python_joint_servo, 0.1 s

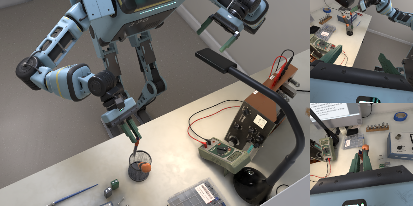R joints 74 63 -29 115 -126 64 -153, 611 -351 244, 80 17 -57, 21 -98 1, 11. L joints 81 38 -22 132 -85 79 -5, 412 86 328, 16 -86 -49, -99 -17 -3, 110. Torso joints 364. Camera 1102 -701 1259, -46 38 -80, 52 85 10
right.servo_j([1.285, 1.094, -0.498, 2.004, -2.192, 1.121, -2.674])
right.gripper.move(0.011)
left.servo_j([1.415, 0.670, -0.383, 2.295, -1.489, 1.374, -0.089])
left.gripper.move(0.110)
torso.move(0.364)

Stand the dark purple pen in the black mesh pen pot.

right.servo_j([1.228, 1.099, -0.505, 2.006, -2.228, 1.067, -2.662])
right.gripper.move(0.000)
